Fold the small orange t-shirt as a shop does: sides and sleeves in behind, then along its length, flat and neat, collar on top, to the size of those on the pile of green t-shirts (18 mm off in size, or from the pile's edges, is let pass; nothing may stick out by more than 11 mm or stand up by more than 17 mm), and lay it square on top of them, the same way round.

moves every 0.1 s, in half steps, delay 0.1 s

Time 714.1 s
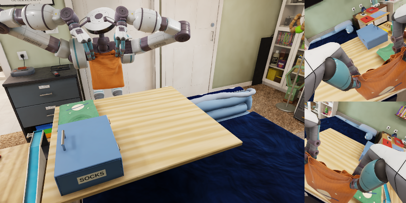C527 R403567523520598505545496411000t521545655i526567655m506565654e263518554 L440567538483598490465504594000t520457655i529436655m505440654e545545605

R457500480 L459500482e470478459
R459500480 L459500480e470478461
R459500482 L459500480e470482461
R459500482 L459500482e470484461
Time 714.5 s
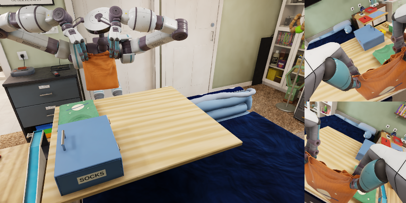C527 R394567519519598506545497411000t521545655i526567655m506565654e256526556 L431567534483598491465503594000t520457655i529436655m505440654e539541596

R459502480502500502500 L459500482e468486461
R459500480 L459500480500500502500e470486465
R459502480 L459502480
R459500480 L459498480502500500500
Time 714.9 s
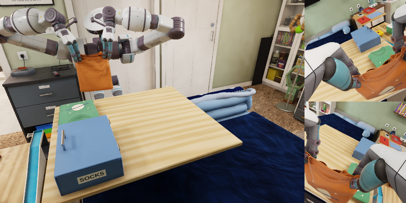C527 R385567516518598507546498411000t521545655i526567655m506565654e250534558 L422567530483598491465503594000t520457655i529436655m505440654e532538587

R457500480 L457500480502500500500
R455500478502500502500 L457500478
R457502476 L457502478
R457502476502500502500 L457502478502500502500
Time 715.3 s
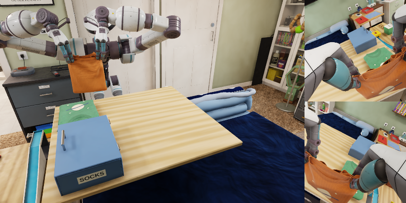C527 R376567511518598507546498411000t521545655i526567655m506565654e245541560 L413567526482598492465502594000t520457655i529436655m505440654e525535579

R457502476e480542507 L457502478e461488468
R457502478502502500500 L457502478e463488470
R459504478 L459502478e463492470
R461504478502500502500 L463504478502500502500e465496472
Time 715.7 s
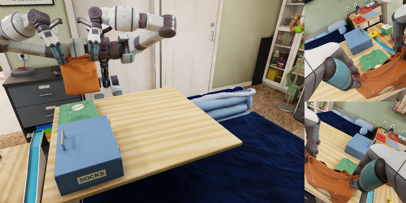C527 R367568506518598509545500411000t521545655i526567655m506565654e241550562 L404568521482598493465500594000t520457655i529436655m505440654e516533572

R467506478 L467506478
R471506479502500502500 L473506479
R477510481502500502500 L477510483502500502500
R483516485504500502500 L483516485504500502500
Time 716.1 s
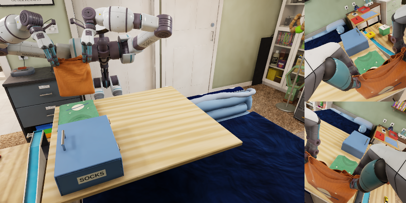C527 R360569502517598510545501411000t521545655i526567655m506565654e238555563 L397569516481598494465499594000t520457655i529436655m505440654e510533567

R489520487504500502500 L489520487504500502500
R493520488 L493520488
R494516490502500502500 L496516492502500502500
R496510496 L498510496
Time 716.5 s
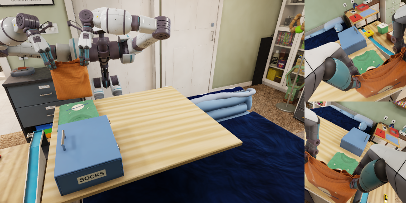C527 R357573499516598512545504411000t521545655i526567655m506565654e238557564 L394573513480598496465496594000t520457655i529436655m505440654e507535563

hold
R500500500
L500500500
hold
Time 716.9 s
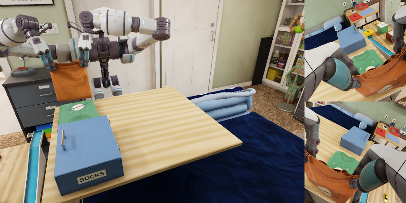C527 R356574498515598513545504411000t521545655i526567655m506565654e238557563 L393574513479598497465496594000t520457655i529436655m505440654e507536563

hold
hold
hold
hold
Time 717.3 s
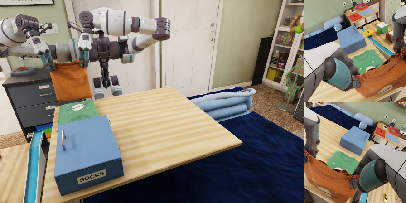C527 R356574498515598513545504411000t521545655i526567655m506565654e238557563 L393574513479598497465496594000t520457655i529436655m505440654e507536563

hold
hold
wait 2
R502500498502500500500 L500500498502500500500
R504502494 L502502496
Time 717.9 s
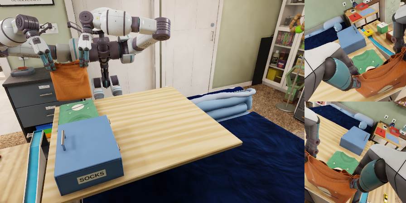C527 R356574498515598513545504411000t521545655i526567655m506565654e238557563 L393574513479598497465496594000t520457655i529436655m505440654e507536563

R506504490502500500500 L504504490502500500500
R507506486504500500500 L509506484504500500500
R509508480504500502500 L511508480506500502500
R513510477504500502500 L513508477506500502500e508510500
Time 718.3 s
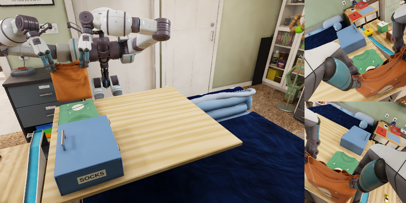C527 R357575497515598515545506411000t521545655i526567655m506565654e239555562 L394575511479598499465494594000t520457655i529436655m505440654e507537562

R515510473506500502500 L513508473506500502500e508510500
R513510469508500502500 L515508469506500502500e506514498
R514510465508500502500 L516510467508500504500e508520496
R516508463508500502500 L516510463508500504500
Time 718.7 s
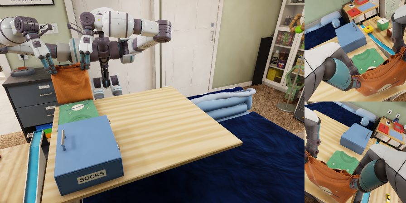C527 R360577491514597519545511412000t521545655i526566655m506565654e243550558 L397577506478597504466489593000t520457655i529436655m505440654e509540562

R518508465508500504500 L516510463508500504500
R516510465508500504500 L516510465508500504500
R514512465506500504500e529480471 L516510465508500504500
R514512465508500504500e529482471 L516512465508500502500
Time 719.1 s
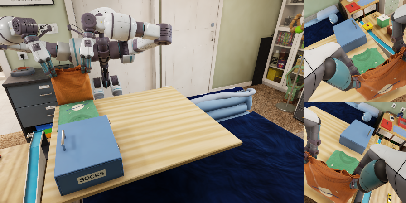C527 R363579484511596525545518413000t521545655i526566655m506565654e249543553 L400579498475596510466482592000t520457655i529436655m505440654e510545560

R514514465508500504500e531482471 L514514467508500502500
R516516467508502502500 L514518467508498504500
R515518469508502502500 L516520467508498504500
R513520469508500504500 L515520469508500504500
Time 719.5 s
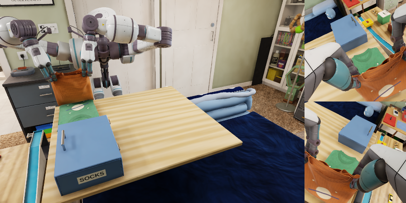C527 R366582477509595531544524414000t521545655i526566655m506565654e255540547 L403582491472595516466475591000t520457655i529436655m505440654e509549559

R513522469508500504500 L513522471508500504500e500518494
R513524469508500504500 L513524471508500504500e502516496
R513526469508500504500 L513524471508500504500
R513526471508500504500 L513524471508500504500
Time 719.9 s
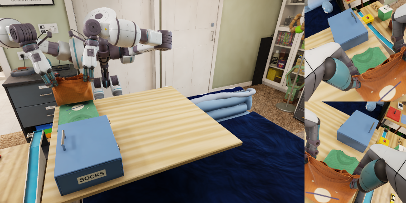C527 R369586470506593537543531415000t521545655i526566655m506565654e262537541 L406587485470593522467468589000t520457655i529436655m505440654e509553557

R513526473508500504500 L513526471508500504500
R511526472508500502500 L511526472508500504500
R511528474508500502500 L511528474508500502500
R511530474508500504500 L511530476508500502500
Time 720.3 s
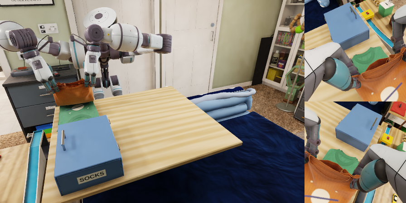C527 R372591464503590543543537418000t521545655i526566655m506565654e269535535 L409592479467590527468462587000t520457655i529436655m505440654e509558555

R511530474508500504500 L511530476508500504500
R511532476508500504500 L511530474508500504500
R511532476508500504500 L511532476508498504500e494518492
R509532476508500504500 L509532478508498502500e494514494
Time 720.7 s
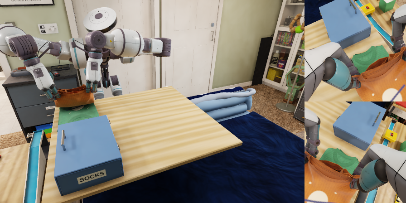C527 R374598459501588548541544420000t521545655i526566655m506565654e275535530 L411598474465587533470456584000t520457655i529436655m505440654e507563553

R509532478508500502500 L511532478508500502500e492518492
R511530478506500502500 L509530478506500504500e492518492
R509536482506500504500 L509536480506500504500
R509530482506500504500e525514479 L509530480506500502500
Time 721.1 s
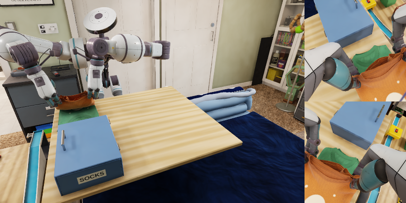C527 R376605455499585553540549423000t521545655i526566655m506565654e282537524 L413605470462585538470450581000t520457655i529436655m505440654e506567551

R507530484506500502500 L507530484506500502500
R505526484506500502500 L505526486506500502500
R505520488504500502500 L504520490504500502500
R504516492504500502500 L504516492
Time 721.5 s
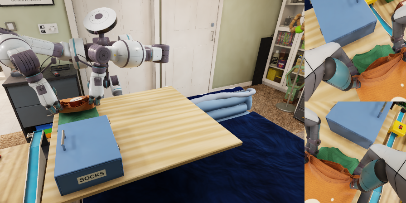C527 R378611451497582557539554425000t521545655i526566655m506565654e287540520 L414611466461582542471446579000t520457655i529436655m505440654e504571550

R502512496 L504512496502500500500
R502508496 L502508496
R500504498
hold
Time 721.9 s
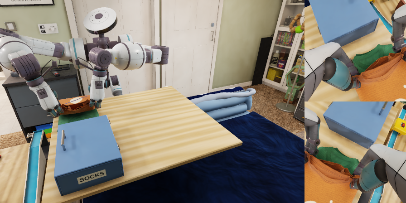C527 R378614450496581559539555426000t521545655i526566655m506565654e289541518 L415614465461581543472444578000t520457655i529436655m505440654e504573549

hold
hold
R502502498 L500502498500500502500
R502504496 L502504496
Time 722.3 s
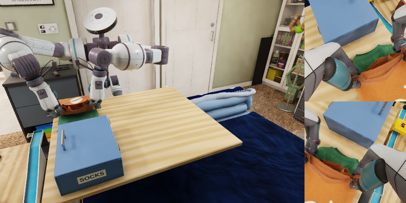C527 R378614450496581559539555426000t521545655i526566655m506565654e289541518 L415614465461581543472445578000t520457655i529436655m505440654e504573549

R502508494 L504508492
R502512492 L504508490
R502514490 L502510490
R502512490 L503512488
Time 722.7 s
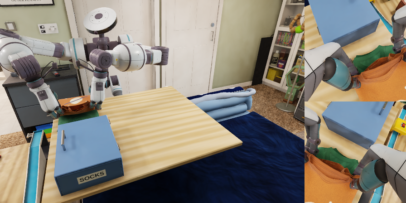C527 R379615449496581559539555426000t521545655i526566655m506565654e290541518 L416615464460581543472444578000t520457655i529436655m505440654e503574549

R505512488 L505512488
R505510488 L505512488
R505510488 L505510488m501504498e498500500
R505510488 L505510488e498500500
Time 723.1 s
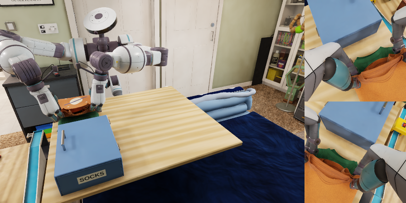C527 R380618447496581559539555426000t521545655i526566655m506565654e292543516 L416617461460581543472444578000t520457655i529436655m505440654e502575548

R505510488 L507510488498500500500e500502500
R504510490498500500500 L507510488
R504508490 L507508488498498500500
R504508490 L505508488
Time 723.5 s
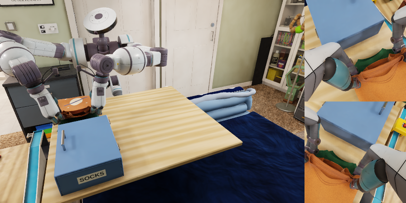C527 R380620445496581558539555426000t521545655i526566655m506565654e294544515 L417620459460581543472445579000t520457655i529436655m506439654e502576548

R502506490 L502508490498500500500
R502504492498500500500 L502506494
L502502496
hold
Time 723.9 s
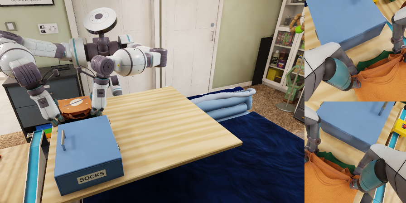C527 R381621443496582558539554426000t521545655i526566655m506565654e296544514 L418621457460581542472446579000t520457655i529435655m506439654e501577547

hold
hold
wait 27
R500502498 L500502498498500498500
R500500496498500498500 L500500496496500498500
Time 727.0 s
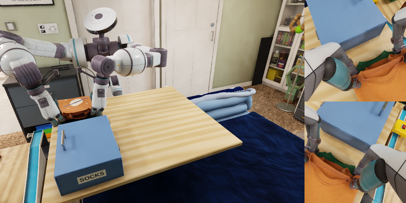C527 R381621443496582557539554426000t521545655i526566655m506565654e295544514 L418621457460581542472446579000t520457655i529435655m506439654e501577547

R500500494496500498500 L502500494496500498500
R500500494494500498500 L502500494496500498500t503476493i500514495m501506498
R502500494494502498500 L502500494494500498500t503477493i500513495m501505498
R502500492494502496500 L502498494494500498500
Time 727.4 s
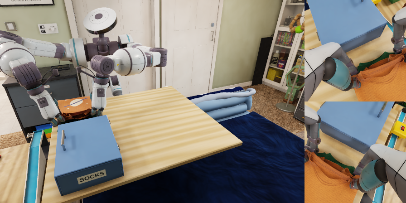C527 R381621442497583556540552424000t521545655i526566655m506565654e295544514 L418621456461583540471448580000t520457655i530435655m506439655e501576547

R502500494494500498500 L502498494494500498500
R502500494496500498500 L500500496496500498500
L500502498498500498500
hold
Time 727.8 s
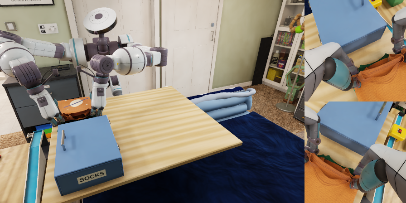C527 R382620441499585553540549422000t521545655i526566655m506565654e293544515 L419620455462585536470452582000t521457655i531435655m506439655e502575548

L500500498
hold
hold
hold
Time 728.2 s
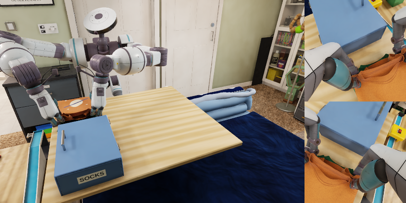C527 R382620440499585553540548422000t521545655i526566655m506565654e293544515 L419620455463585536470452583000t521457655i531435655m506439655e502575548

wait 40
R498500502t504534486i503478491m501491495 L500500502t502479494i498512496m500504498
R496496506t503521492i503489495m500500498 L498498506t501488496i499503499m500496499
R496494508t502500497i503507499m500512499 L498496508t501502498i499489501m499485500
R496494508t501488499i503517501m500513500 L496494510t501511498i500483499m500480500
R496496506498500500500t500486499i502516499m500516501 L498494506498500500500t501513499i500483500m500482500
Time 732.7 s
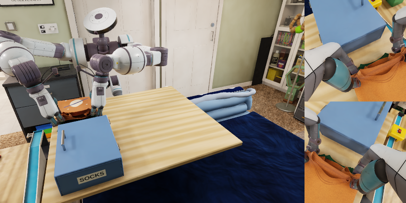C527 R381620442499585552540548422006t522545653i528571655m506572653e292544516 L418620456463586536470452583006t521456654i530429656m506429654e502575548

R498496504496500500500t500487500i502512499 L498496504i500488499m500491500
R500496500494500498500t500496500i501503499m500505500 L500496500494500498500t500504500i500496499
R500496498492500496500 L500496498492500496500t500501500i500500499
R500496496492500496500 L500496498492500496500
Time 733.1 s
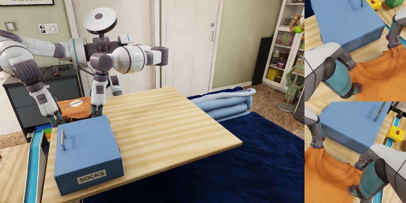C527 R381619442500587550541545421032t521532653i530584654m506584654e290543517 L418619456464587533469455584031t522468653i530416655m506416654e503575549

R500496498492500496500 L500498496492500498500t500499500i500501500e508490506
R502498496490500496500 L502498494490500498500
R502500494490500496500 L504500494490500496500
R502500492490500496500 L504500494490500496500
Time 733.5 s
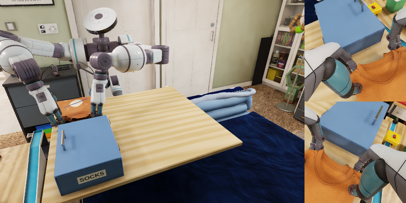C527 R381618441503590544542539418031t521532653i530584654m506584654e287543518 L419618455466590528468461587030t522467653i530417655m506416654e505573550

R504502492490500498500 L502500492490500496500
R504502490490500498500 L504502490490500496500
R504500492490500496500 L502502492490500498500
R502500492492500496500 L504502492492500498500
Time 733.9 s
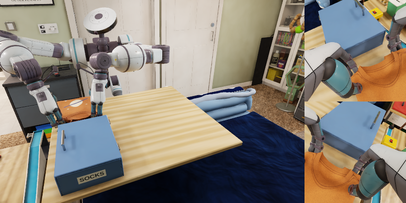C527 R382619439505593537543532415031t521532653i530584654m506584654e286543519 L420619453469593521467469589030t522467653i530417655m506416654e505572550

R502500492492500496500 L502500492492500498500
R502502494494500498500 L502500492494500498500
R502502496494500498500 L502502496496500498500
hold
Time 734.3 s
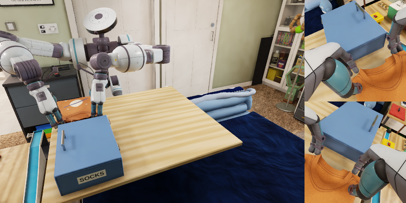C527 R383619437507594533543527414031t521532653i530584654m506584654e284543520 L420619451471594517467474591030t522467653i530417655m506416654e506572551

hold
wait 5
R500498498498500500500
R500496496496500498500
R500494496492500498500
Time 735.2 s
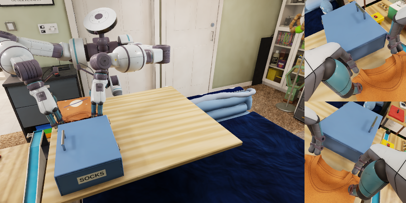C527 R383619437508595531544525414031t521532653i530584654m506584654e284543520 L420619451471594516467474591030t522467653i530417655m506416654e506572551

R500492498488500495500
R500492500484500493500
R498492504482500491500
R498494504480500491500
